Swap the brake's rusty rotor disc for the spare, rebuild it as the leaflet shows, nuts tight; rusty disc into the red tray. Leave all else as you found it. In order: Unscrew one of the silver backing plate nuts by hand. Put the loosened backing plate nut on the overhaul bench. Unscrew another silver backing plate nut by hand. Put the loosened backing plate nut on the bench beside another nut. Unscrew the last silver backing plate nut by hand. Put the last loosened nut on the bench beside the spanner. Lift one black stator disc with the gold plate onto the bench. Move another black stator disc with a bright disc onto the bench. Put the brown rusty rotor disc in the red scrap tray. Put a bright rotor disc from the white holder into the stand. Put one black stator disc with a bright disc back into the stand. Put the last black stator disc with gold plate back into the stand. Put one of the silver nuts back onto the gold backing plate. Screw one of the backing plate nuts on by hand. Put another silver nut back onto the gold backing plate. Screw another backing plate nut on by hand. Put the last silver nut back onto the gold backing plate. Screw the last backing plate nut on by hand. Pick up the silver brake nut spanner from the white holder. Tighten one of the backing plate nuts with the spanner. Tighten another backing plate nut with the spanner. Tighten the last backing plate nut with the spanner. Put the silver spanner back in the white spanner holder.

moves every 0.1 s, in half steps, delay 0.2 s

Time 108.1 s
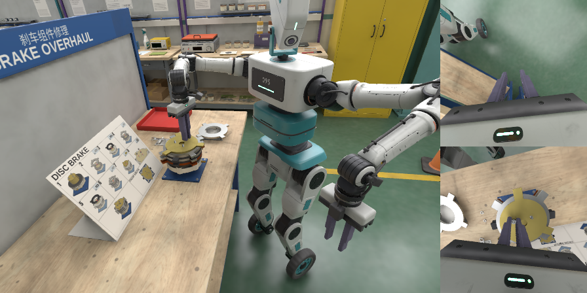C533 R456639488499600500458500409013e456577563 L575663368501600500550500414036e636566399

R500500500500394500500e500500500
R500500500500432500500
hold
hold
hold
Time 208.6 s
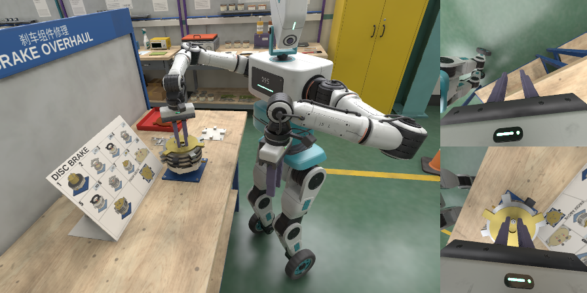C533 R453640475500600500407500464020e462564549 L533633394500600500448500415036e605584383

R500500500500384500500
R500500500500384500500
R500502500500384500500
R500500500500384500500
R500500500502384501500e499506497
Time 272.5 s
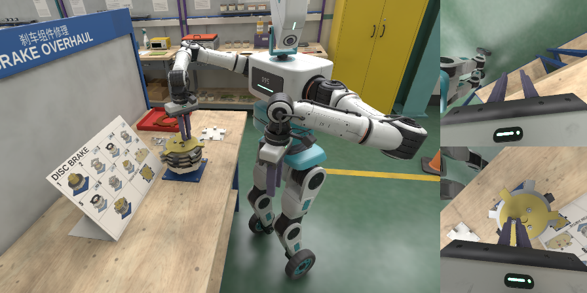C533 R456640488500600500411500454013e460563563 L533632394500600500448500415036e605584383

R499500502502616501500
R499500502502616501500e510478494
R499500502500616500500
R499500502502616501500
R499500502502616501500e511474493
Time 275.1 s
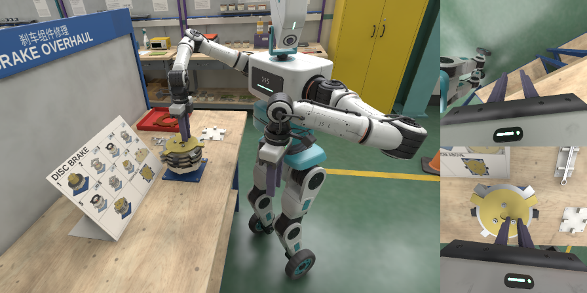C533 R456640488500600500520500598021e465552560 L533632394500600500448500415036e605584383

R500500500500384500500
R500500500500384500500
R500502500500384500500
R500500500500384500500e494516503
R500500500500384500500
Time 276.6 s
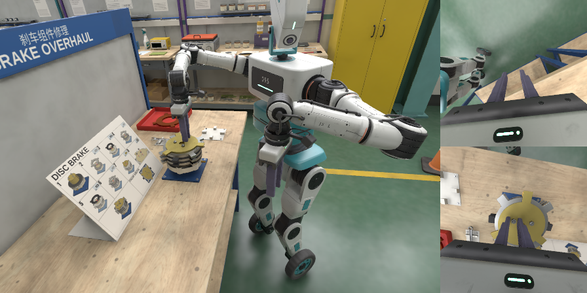C533 R456640488500600499493499400021e459567563 L533633394500600500448500415036e605584383

R500500500500384500500
R500500500500392500480
R500502500500432500500
R500500500500476500500
hold
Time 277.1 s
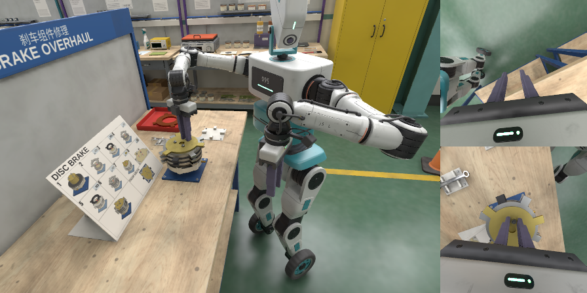C533 R456640488501600499583499444021e458571563 L533632394500600500448500415036e605584383

hold
hold
R499500502502508501500
R499500502502548501500
R499500502500592500500e504484498
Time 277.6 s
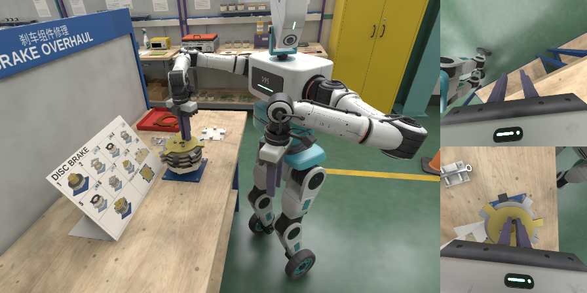C533 R456640488501600500583499444013e458571563 L533633394500600500448500415036e605584383

R499500502500612500500
R499500502500616500500
R499500502500618500500
R499500502500618500500e505482496
R499500502502618501500
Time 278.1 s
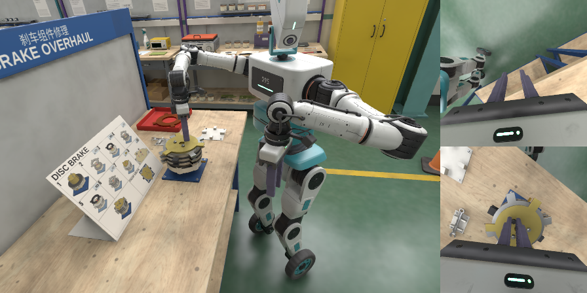C533 R456640488500600499511499401013e459568563 L533633394500600500448500415036e605584383

R499500502502618501500
R499500502500618500500
R499500502500618500500
R499500502500618500500e507478495
R499500502500616500500
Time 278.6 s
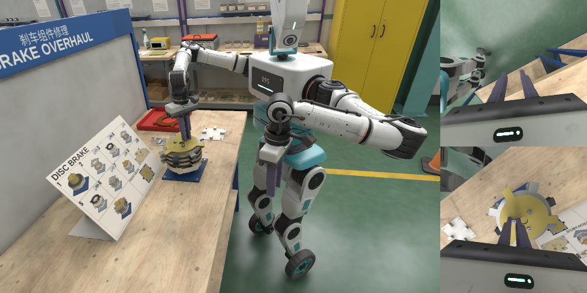C533 R456640488500600500417500445013e460564563 L533633394500600500448500415036e605584383

R499500502502616501500
R499500502502618501500
R499500502500618500500e507478495
R499500502500616500500
R499500502500616500500
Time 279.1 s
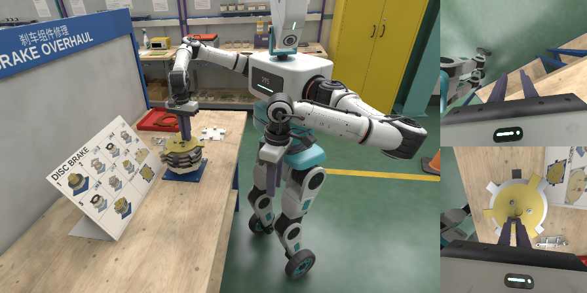C533 R456640488500600500413500549012e462560562 L533632394500600500448500415036e605584383

R499500502502616501500
R499500502502616501500e512476491
R499500502500618500500
R499500502500618500500
R499500502502616501500e516472488
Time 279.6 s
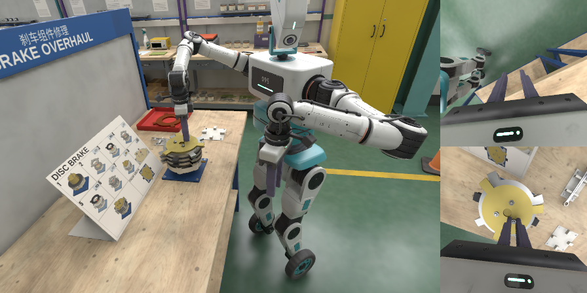C533 R456640488500600500503500600012e464554560 L533633394500600500448500415036e605584383

R499500502503616499500
R499500502500608500510
R499500502500568500508
hold
hold
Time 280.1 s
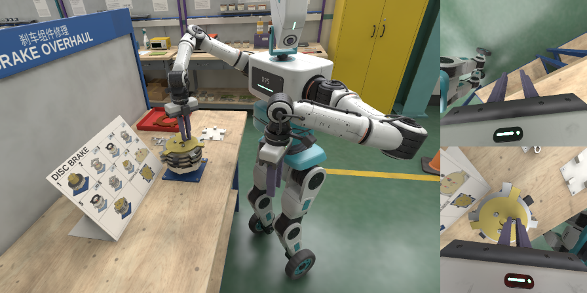C533 R456640488500600499587500550013e468548558 L533633394500600500448500415036e605584383

R501500498502492501500
R501500498502452501500
R500500500500408500500
R500500500498388499500
R500500500500384500500e489520507
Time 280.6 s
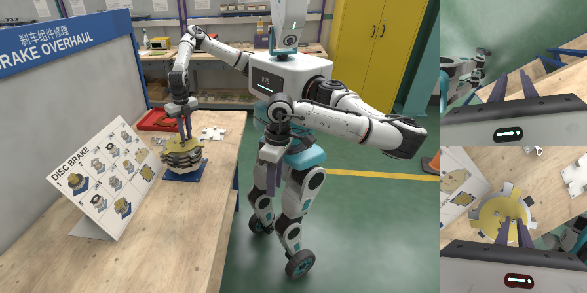C533 R456640488500600500575500566021e467548558 L533633394500600500448500415036e605584383

R500500500500382500500
R500500500500384500500
R499500502500384500500
R500500500500384500500
R500500500500384500500e493516505
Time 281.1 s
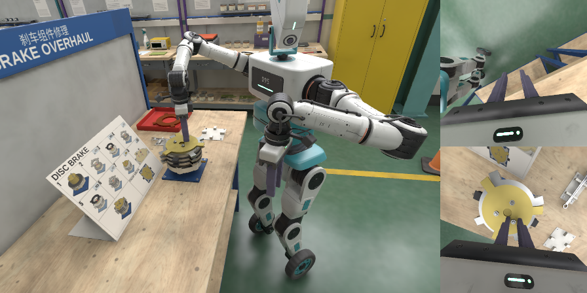C533 R456640488500600501466499594021e463556561 L533632394500600500448500415036e605584383

R500500500500384500500
R500500500500384500500
R500502500500384500500
R500502500500384500500e495514504
R500500500500384500500
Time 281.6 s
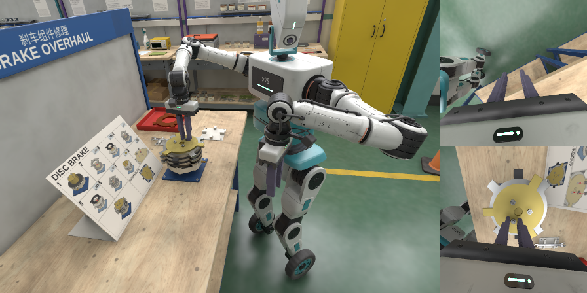C533 R456640488499600501403499524021e461560562 L533632394500600500448500415036e605584383

R500498500500384500500
R500500500500384500500
R500500500500384500500e496512502
R500500500501384498500
R500500500500384500500
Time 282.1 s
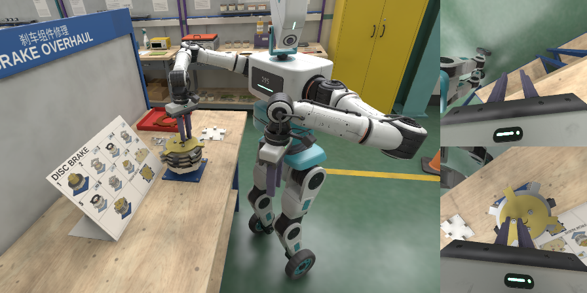C533 R456640488499600500442499418021e460565563 L533632394500600500448500415036e605584383

R500502500500384500500
R500500500500382500500e498508499
R500500500500384500500
R500500500500384500500
R500500500500392500480
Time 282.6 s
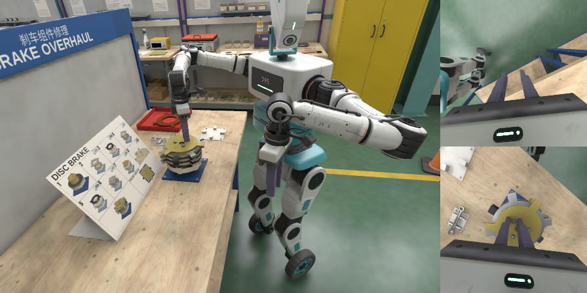C533 R456640488500600499536499407021e459568564 L533633394500600500448500415036e605584383

R500500500500432500500
hold
R500500500500496500500
hold
hold
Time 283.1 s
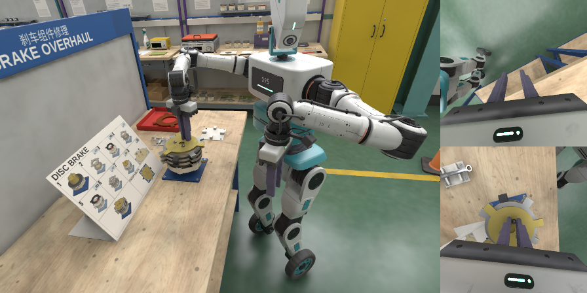C533 R456640488501600499584499446013e458571564 L533632394500600500448500415036e605584383

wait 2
R497500501502548501500e503488499
R497500501502598501500
R497500501502616501500
R497500501500618500500
R497500501500618500500e504482500
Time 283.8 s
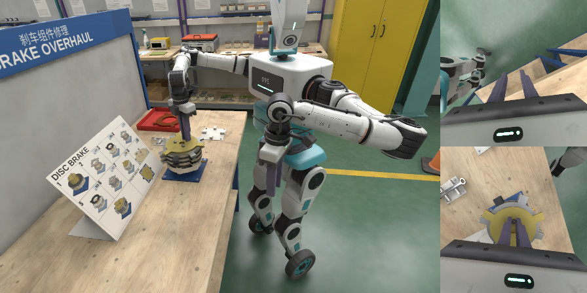C533 R456640488501600500561499420013e459570563 L533632394500600500448500415036e605584383

R497500501502618501500
R497500501502618501500
R497500501502618501500
R497500501501618503500
R497500501501618503500e506478497
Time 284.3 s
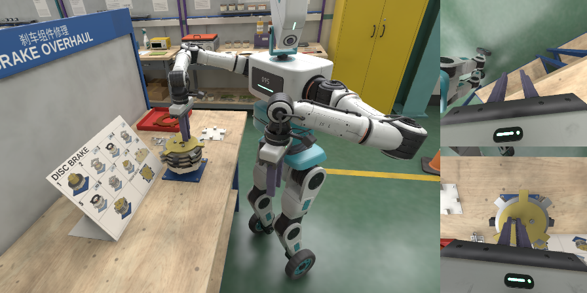C533 R456640488500600500458500409013e460566563 L533633394500600500448500415036e605584383

R499500502500618500500
R499500502500618500500
R499500502502618501500
R499500502502616501500e508478493
R499500502500616500500
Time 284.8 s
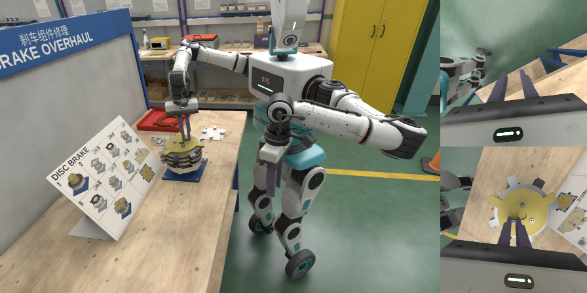C533 R456640488500600500400500496013e461562562 L533633394500600500448500415036e605584383

R499500502500618500500
R499500502502618501500e510476494
R499500502502616501500
R499500502502616501500
R499500502500616500500
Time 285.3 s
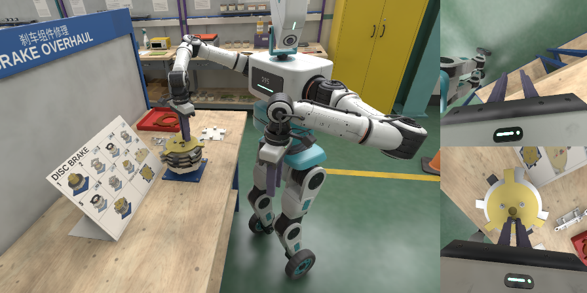C533 R456640488500600500451500587013e463557561 L533632394500600500448500415036e605584383

R499500502500616500500e512474491
R499500502503616499500
R499500502503616499500
R500500500502608501510
R500500500500568500508
